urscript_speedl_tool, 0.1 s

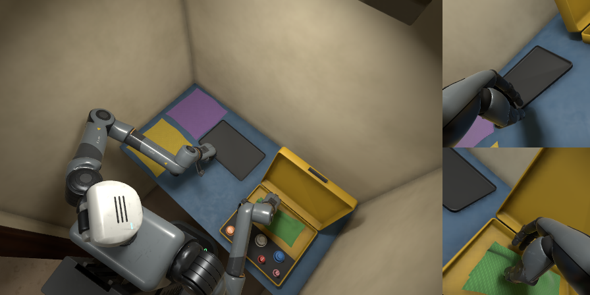R 202 1187 264, -5 100 -6, 65 8 75, 45, tips 17 16 124, 26 77 125, 6 78 124, -13 40 67. L -61 1157 479, -3 100 3, -74 0 -68, 5, tips 17 -36 124, 24 -58 125, 6 -57 124, -13 -40 67. Camera 1261, 0 91 42, 100 0 0

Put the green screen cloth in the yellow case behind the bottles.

speedl(in_tool([0.050, 0.006, 0.042, 0.00, 0.00, 0.00]), a=5) # right
rq_move(137) # right
set_thumb([0.000, 0.000, 0.000]) # right
set_index([0.000, 0.000, 0.000]) # right
set_middle([0.000, 0.000, 0.000]) # right
set_ring([0.000, 0.000, 0.000]) # right
speedl(in_tool([0.000, 0.000, 0.000, 0.00, 0.00, 0.00]), a=5) # left
rq_move(243) # left
set_thumb([0.000, 0.000, 0.000]) # left
set_index([0.000, 0.000, 0.000]) # left
set_middle([0.000, 0.000, 0.000]) # left
set_ring([0.000, 0.000, 0.000]) # left
